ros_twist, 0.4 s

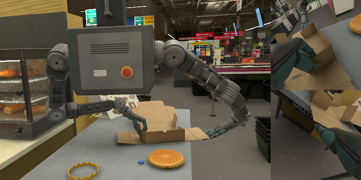R 377 -550 772, 1 9 -100, 17 98 9, 27, tips 55 104 74, 27 140 101, 5 151 105, -17 145 97. L 310 -80 859, -15 -11 -98, -18 98 -9, 0, tips 16 -42 124, 22 -56 125, 5 -53 126, -13 -51 121. Base. Camera -947 -169 1344, 98 9 -17, 8 -100 -4

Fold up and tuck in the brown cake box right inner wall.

right_twist: {linear: {x: 0.008, y: 0.000, z: 0.000}, angular: {x: 0.00, y: 0.00, z: 0.02}}
right_gripper: {position: 0.027}
right_thumb: {thumb_x: 0.000, thumb_y: 0.000, thumb_z: 0.000}
right_index: {index_x: 0.000, index_y: 0.000, index_z: 0.000}
right_middle: {middle_x: 0.000, middle_y: 0.000, middle_z: 0.000}
right_ring: {ring_x: 0.000, ring_y: 0.000, ring_z: 0.000}
left_twist: {linear: {x: 0.000, y: -0.006, z: -0.010}, angular: {x: 0.09, y: -0.15, z: 0.00}}
left_gripper: {position: 0.004}
left_thumb: {thumb_x: -0.002, thumb_y: 0.054, thumb_z: 0.018}
left_index: {index_x: 0.002, index_y: -0.035, index_z: 0.009}
left_middle: {middle_x: 0.000, middle_y: -0.025, middle_z: 0.007}
left_ring: {ring_x: 0.000, ring_y: -0.011, ring_z: 0.000}
cmd_vel: {linear: {x: 0.000, y: 0.000}, angular: {z: 0.000}}
